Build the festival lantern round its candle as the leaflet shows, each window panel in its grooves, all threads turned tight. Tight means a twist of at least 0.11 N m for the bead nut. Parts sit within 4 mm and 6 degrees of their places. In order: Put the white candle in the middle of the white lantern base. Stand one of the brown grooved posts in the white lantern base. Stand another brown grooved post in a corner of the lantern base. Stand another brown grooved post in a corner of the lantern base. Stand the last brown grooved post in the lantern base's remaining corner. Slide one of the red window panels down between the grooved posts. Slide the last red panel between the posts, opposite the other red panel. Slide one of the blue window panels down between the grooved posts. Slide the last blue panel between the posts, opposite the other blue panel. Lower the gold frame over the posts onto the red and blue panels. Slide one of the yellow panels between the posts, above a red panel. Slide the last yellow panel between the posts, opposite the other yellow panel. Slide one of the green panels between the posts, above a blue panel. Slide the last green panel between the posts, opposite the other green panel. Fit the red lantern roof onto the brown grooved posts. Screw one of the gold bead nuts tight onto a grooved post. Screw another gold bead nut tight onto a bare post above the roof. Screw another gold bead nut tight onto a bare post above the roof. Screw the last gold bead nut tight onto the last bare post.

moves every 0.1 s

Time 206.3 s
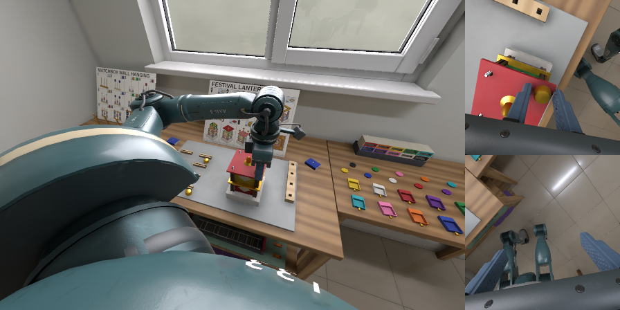C541 R593542246500600501567500426110e600499172 L516596334500600500493500400033e443555350 E548542

L500500500500442500500
L500499500500441500500
L500500500499442500500
L500500500500443500500
L500500500500442500500
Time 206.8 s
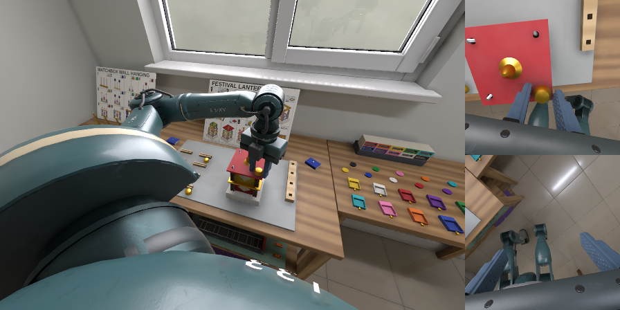C541 R593541246500600501567500426110e600499172 L516595334501600500580500440033e443554350 E548542

L500500500500442500500
L500500500500442500500
L500500500500444500467e500499500
L500500500500462500500
L500500500500485500500
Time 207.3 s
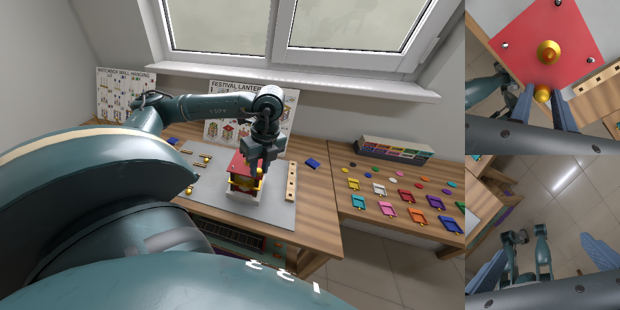C541 R593541246500600501567500426110e600499172 L516595334501600501591499542024e443554350 E548542

L500500500
L500500500500502500500
L500500500500520500500
L500501500500544500500
L500501500500556500500
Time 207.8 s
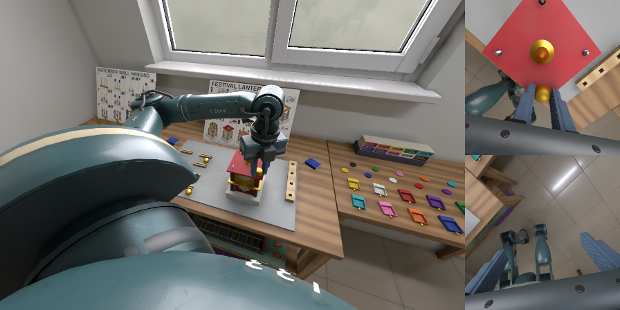C541 R593541246500600501567500426110e600499172 L516595334501600501599499513023e444554350 E548542

L500501500500558500500
L500501500500559500500
L500501500500560500500
L500501500501559500500e498496501
L500501501501559500500
